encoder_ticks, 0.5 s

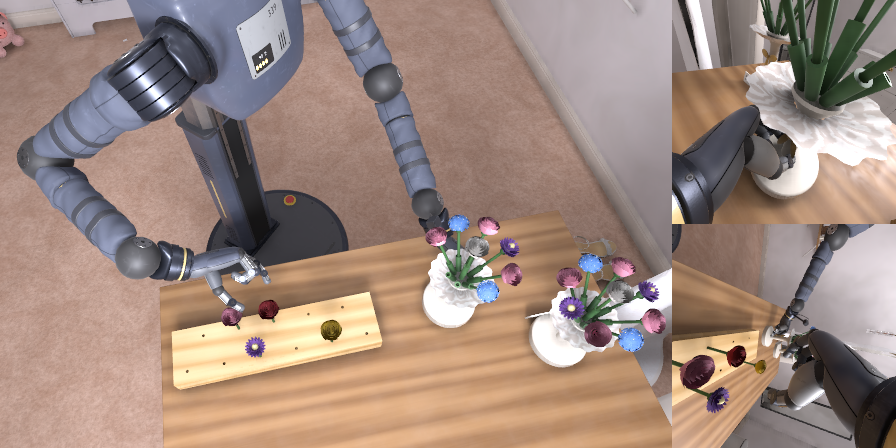R joints -53 25 40 132 95 -55 -126, 303 -348 226, 77 -8 -63, 10 99 -1, 38, tips 15 11 124, 15 83 125, 6 44 74, -10 40 66, -21 39 60. L joints 32 4 -55 51 -10 -15 108, 632 -56 42, 23 -73 -64, -95 -31 0, 9, tips 14 -28 124, 16 -60 125, 7 -46 62, -10 -43 56, -22 -42 51. Torso joints 783. Base. Camera 641 -549 1095, -28 42 -86, 84 55 -1
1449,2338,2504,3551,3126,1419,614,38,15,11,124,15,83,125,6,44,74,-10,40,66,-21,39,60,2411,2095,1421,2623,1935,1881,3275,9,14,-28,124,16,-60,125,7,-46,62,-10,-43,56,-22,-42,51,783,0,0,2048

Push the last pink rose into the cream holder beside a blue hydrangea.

1451,2257,2523,3433,3136,1355,523,38,15,11,124,16,83,125,6,44,74,-10,40,66,-21,39,60,2412,2098,1418,2628,1939,1878,3275,0,19,-48,117,19,-41,118,7,-46,62,-11,-43,55,-21,-41,52,784,0,0,2048
